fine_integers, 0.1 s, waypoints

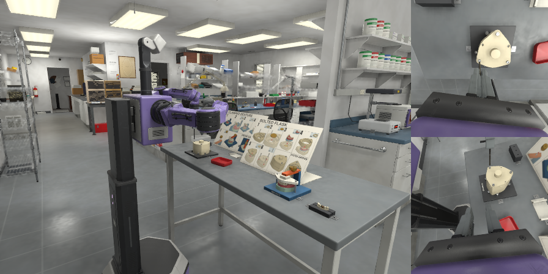R 341 -148 197, 0 70 -71, 100 -1 0, 30. L 407 89 184, 0 0 -100, -16 -99 0, 4. Base. Camera -401 -1299 471, 53 82 -22, 84 -54 1
34055,-14764,19729,-17689,-17585,-7257,2950,40726,8880,18377,31299,-2592,32,426,0,0,0

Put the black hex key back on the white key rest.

34083,-14747,19732,-17757,-17496,-7274,2950,40767,8878,19411,31308,-2600,10,11,0,-1,1
